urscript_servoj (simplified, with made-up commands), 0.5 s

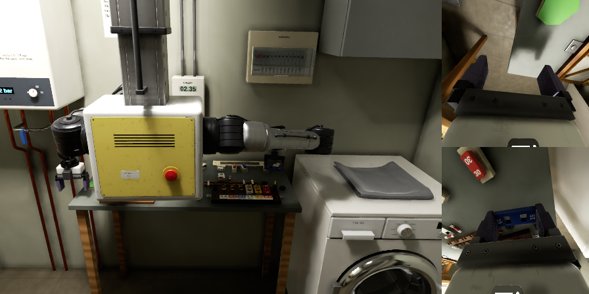R joints 60 71 -75 91 -100 77 -142, 481 -503 68, 0 0 -100, -31 -95 0, 68. L joints 100 -16 133 128 -71 -53 -114, 327 394 55, 0 0 -100, 0 -100 0, 94. Torso joints 410. Base. Camera -829 -147 698, 93 -7 -37, -6 -100 2
right: servoj([1.0502, 1.2431, -1.3111, 1.5857, -1.7429, 1.3418, -2.4856])
right: rq_move(72)
left: servoj([1.7462, -0.2875, 2.3154, 2.2349, -1.2440, -0.9273, -1.9927])
left: rq_move(0)
set_torso([0.410])
set_base([0.000, 0.000, 0.0000])

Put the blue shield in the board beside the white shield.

right: servoj([1.0046, 1.2949, -1.3076, 1.8204, -1.7877, 1.3453, -1.9363])
right: rq_move(82)
set_base([0.000, 0.000, 0.0001])
